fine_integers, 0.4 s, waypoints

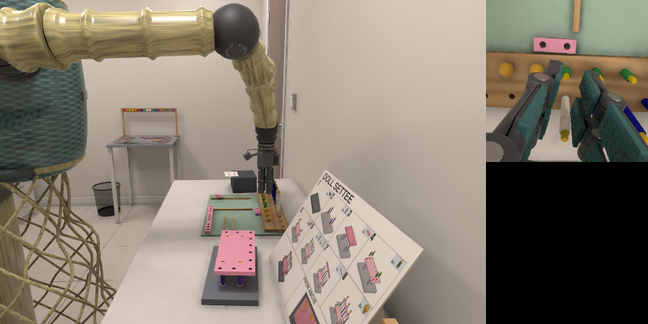R 785 36 103, 0 0 -100, 46 89 0, 20. Base. Camera 412 -1042 493, 25 94 -25, 97 -25 0
78460,3616,10286,-7500,-30504,-9,2035,0,0,0

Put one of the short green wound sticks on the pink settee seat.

78501,3578,4332,-7512,-30525,-32,2034,3,0,0
